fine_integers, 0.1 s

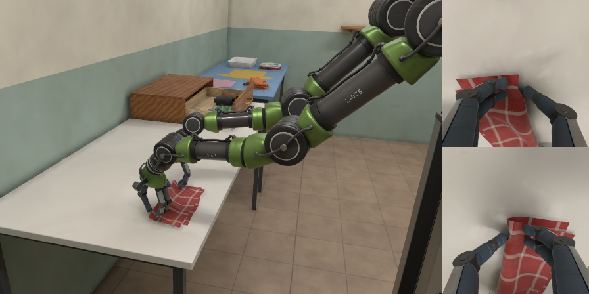R 728 -109 26, 0 0 -100, -94 -33 0, 27, tips 0 -23 145, 12 21 146, -12 21 147. L 727 78 26, 1 0 -100, 94 -35 1, 27, tips 0 22 146, 12 -21 147, -12 -21 146. Base. Camera 311 1011 642, 20 -91 -37, -97 -23 3
72771,-10908,2632,-25579,18175,25,2660,0,-2252,14518,1151,2112,14644,-1152,2124,14652,72745,7773,2634,25743,17922,146,2651,0,2230,14564,1152,-2117,14656,-1152,-2144,14649,0,0,0

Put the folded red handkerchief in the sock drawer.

72736,-10905,2906,-25581,18174,25,2690,0,-2297,14508,1152,2128,14639,-1152,2111,14637,72767,7813,2810,25741,17923,148,2647,0,2227,14556,1151,-2132,14651,-1152,-2159,14643,-14,-2,0
